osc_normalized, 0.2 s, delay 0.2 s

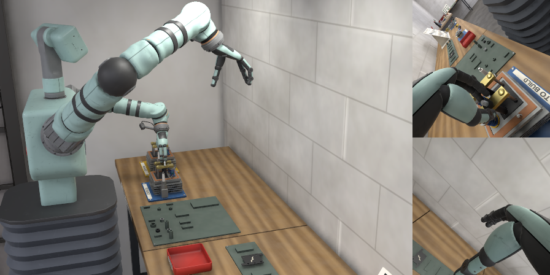R 484 -282 1465, 0 0 -100, 100 0 0, 81, tips 13 -10 103, 18 89 104, 3 90 105. L 377 391 1015, 0 0 -100, -2 100 0, 22, tips 12 -22 105, 20 -56 105, 5 -56 105. Base. Camera 85 -1639 1756, 22 93 -30, 97 -24 -3

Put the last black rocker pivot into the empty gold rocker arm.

[0.000, 0.000, 0.000, 0.000, 0.000, 0.000, -1.00, 0.000, 0.000, 0.000, 0.000, 0.000, 0.000, 0.000, 0.000, 0.000, 0.001, 0.001, 0.052, 0.000, 0.000, 0.000, 0.41, 0.000, 0.000, 0.000, 0.000, 0.000, 0.000, 0.000, 0.000, 0.000, 0.000, 0.000, 0.000]
